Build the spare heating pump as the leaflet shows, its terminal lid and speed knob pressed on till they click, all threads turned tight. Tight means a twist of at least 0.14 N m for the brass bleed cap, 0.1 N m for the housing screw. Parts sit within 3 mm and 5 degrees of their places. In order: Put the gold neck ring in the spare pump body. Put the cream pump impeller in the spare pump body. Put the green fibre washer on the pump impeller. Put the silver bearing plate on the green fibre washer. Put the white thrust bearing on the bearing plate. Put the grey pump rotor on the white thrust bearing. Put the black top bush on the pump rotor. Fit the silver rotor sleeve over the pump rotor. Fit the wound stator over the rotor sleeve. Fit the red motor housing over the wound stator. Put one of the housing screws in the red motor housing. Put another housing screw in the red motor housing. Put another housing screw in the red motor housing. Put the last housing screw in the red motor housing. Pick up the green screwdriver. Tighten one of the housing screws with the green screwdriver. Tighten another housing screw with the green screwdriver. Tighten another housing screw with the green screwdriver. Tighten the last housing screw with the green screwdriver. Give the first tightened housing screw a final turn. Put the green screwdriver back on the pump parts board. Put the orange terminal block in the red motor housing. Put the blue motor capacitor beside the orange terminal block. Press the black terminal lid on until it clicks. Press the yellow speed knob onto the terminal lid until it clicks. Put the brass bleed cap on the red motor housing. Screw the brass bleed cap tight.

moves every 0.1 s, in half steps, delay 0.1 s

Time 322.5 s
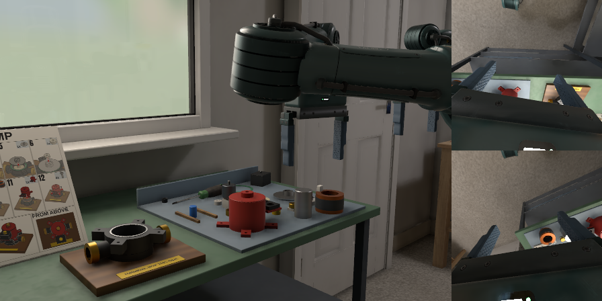C509 R614534513500600500413500450110e687487530 L541538455500600499413499450110e513495386

hold
R500496500 L500496500
R500486500e500486500 L500486500e500486500
R500470500e500470500 L500470500e500468500
R500456500e500458500 L500458500e500458500
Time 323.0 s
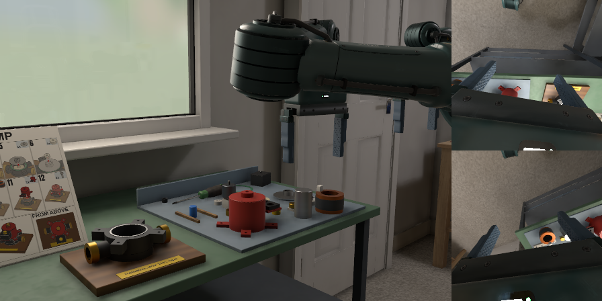C509 R614532513500600499413500450110e687486530 L541536455500600499413499450110e513494386

R500448500e498454499 L500448500e499456502
R500450500e498454499 L500448500e499456502
R500456500e500456500 L500456500e500456500
R500456500e500456500 L500456500e500456500
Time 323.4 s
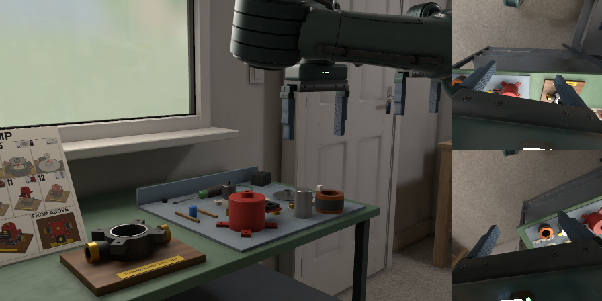C509 R614521513500600500413500450110e687477530 L541525455500600499413499450110e513485386

R500458500e500456500 L500458500e500456500
R500456500e500456500 L500456500e500456500
R500458500e500456500 L500458500e500456500
R500458500e500456500 L500458500e500456500
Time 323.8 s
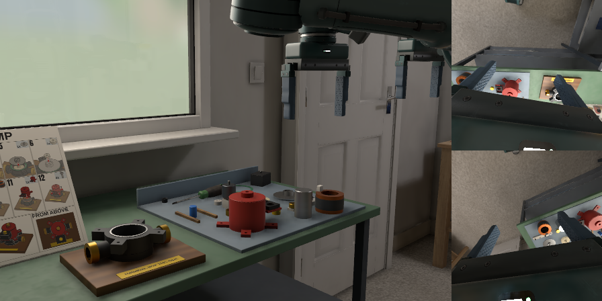C509 R614512513500600500413500450110e687467530 L541516455500600499413499450110e513475386

R500458500e500456500 L500458500e500456500
R500462500e500460500 L500462500e500458500
R500474500e502468501 L500474500e501464498
hold
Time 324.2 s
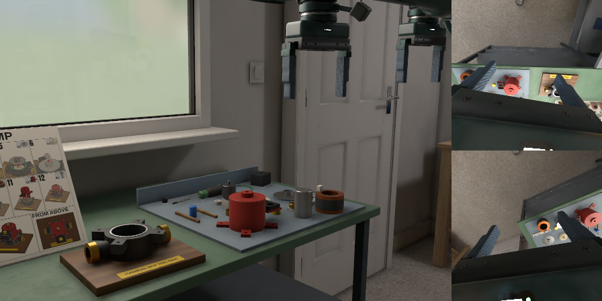C509 R614503513500600500413500450110e687458530 L541508455500600499413499450110e513466386

R500498500 L500498500
hold
hold
hold
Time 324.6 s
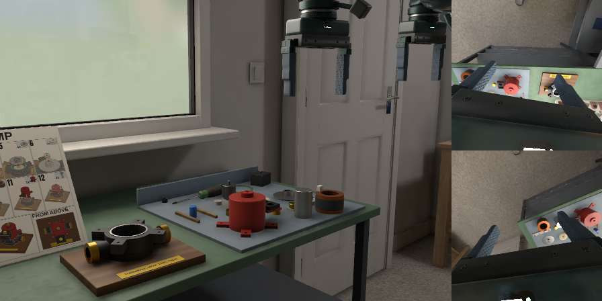C509 R614503513500600499413500450110e687456530 L541507455500600499413499450110e513464386

hold
R500500497
R497500493496502502500
R495502487489504505500
R493504478485508507500
R491504471481510509500
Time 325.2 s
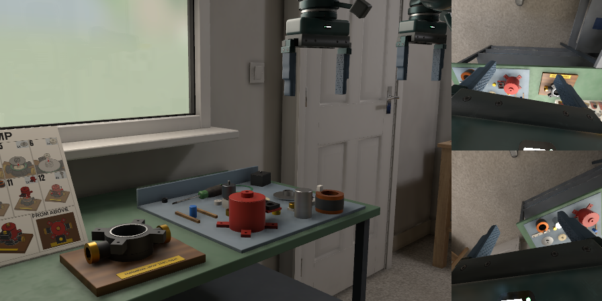C509 R613503512498600496413497451110e687457530 L541507455500600499413499450110e513464386

R488500465475514511500
R486498458469516512500
R485494452464520513500e517538504
R485488448459522513500e519544504
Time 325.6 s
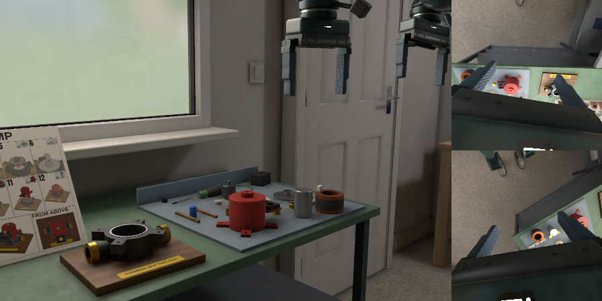C509 R611503504490597479409482462110e689461531 L541507455500600499413499450110e513464386

R484480447452526512500e520546502
R482472446447530512500e524544500
R481462450443534511500e531548498
R484450454437534509500e528552495
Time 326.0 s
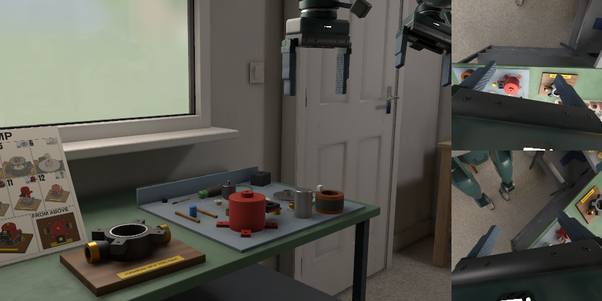C509 R607499493474584452407465489110e694470531 L541507455500600499413499450110e513463386

R485438465431536507500e537552492
R487430476426540504500e543556488
R490418490420542502500e543556484
R495414507415540499500e544558480
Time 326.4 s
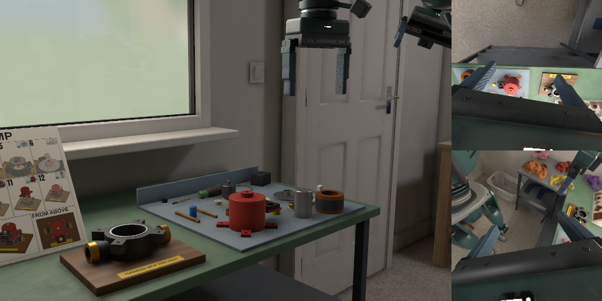C509 R604486486453551428412466533110e701481529 L541507455500600499413500450110e513464386

R500410527410538495500e549554476
R506410546405538492500e550552471
R514414564402534489500e552548468
R522422579401530491500e551544465
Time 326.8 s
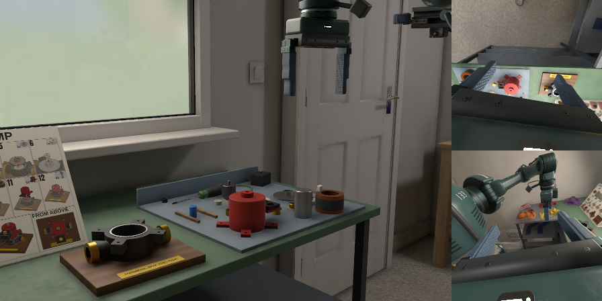C509 R604467491432504427427504568110e711492525 L541507455500600499413500450110e513463386

R527434590400526493500e551542463
R532446594400520495500e546544459
R536460594402514499500e540544457
R540476589407510503500e534546455
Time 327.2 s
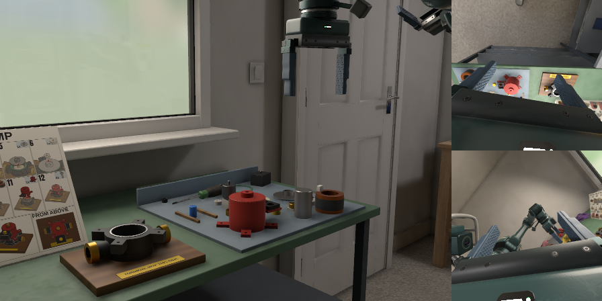C509 R610453509419464454442557558110e722501517 L541507455500600499413500450110e513463386

R542492586412506506500
R545506586415504509500
R547520582419502511500
R549536579422502513500e517552441
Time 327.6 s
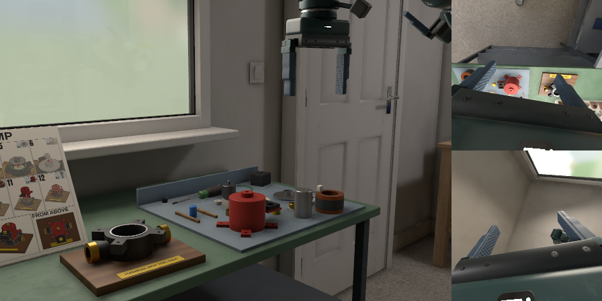C509 R619451528419442491441580514110e728511507 L541507455500600499413500450110e513464386

R553550577422504513500e519548435
R558564573422504513500e520544431
R560576567423502512500e522540427
R564588562423502509500e524532424
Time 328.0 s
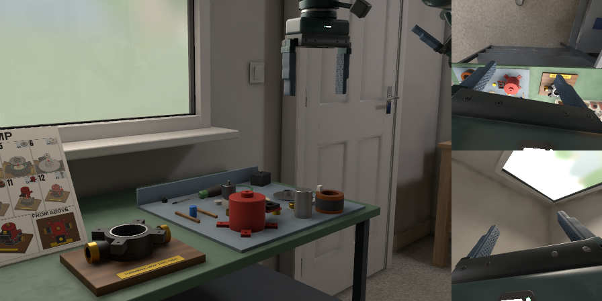C509 R630461544425440528434569470110e733520494 L541507455500600499413500450110e513463386

R566602556422502503500
R569618549416502497500
R571628538411500491500
R569628524412500486500e532494437
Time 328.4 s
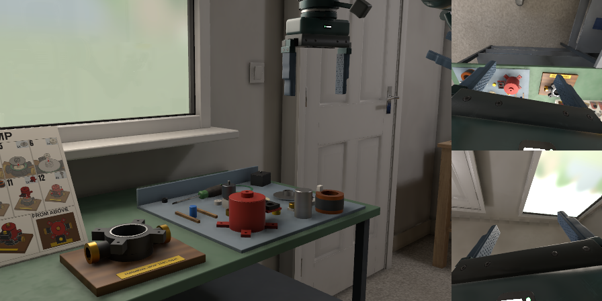C509 R644483556426464558432540438110e739524478 L541507455500600499413500450110e513464386

R565616509420502485500e523492450
R564606499424506483500e521488461
R570596491428510481500e524482470
R574586482432514481500e522480476
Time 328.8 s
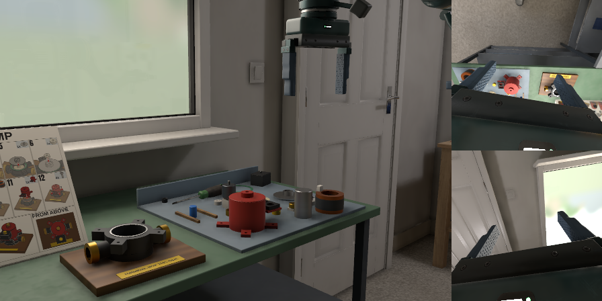C509 R659508559426511566433503425110e746521467 L541507455500600499413500450110e513463386

R577578474435516481500e522478479
R579568468437520482500e520476482
R581560462441522480500e520476485
R582552457445524481500e519476487
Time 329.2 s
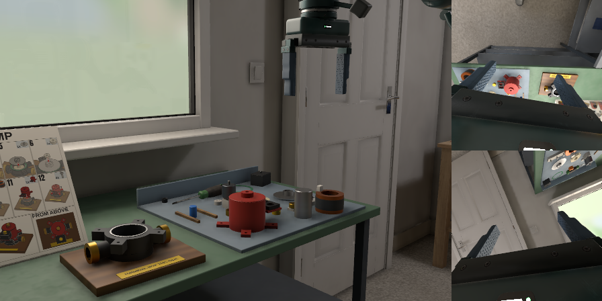C509 R675525553438551559424479438110e751517462 L541507455500600499413500450110e513463386

R581542455448526480500e518476488
R581534452451526480500
R577526450455526480500
R574518447459526481500
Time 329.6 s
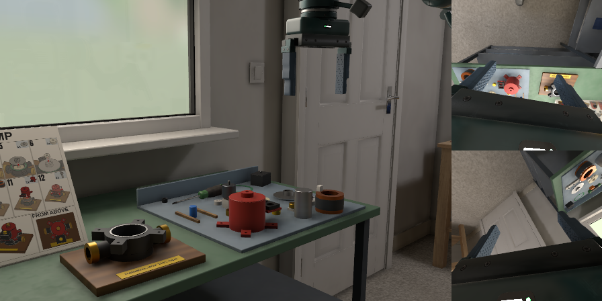C509 R693534543456579543412470464110e755512458 L541507455500600499413499450110e513463386

R569512448462526481500
R565506450465526480500
R561500452469524481500
R556496456474522481500
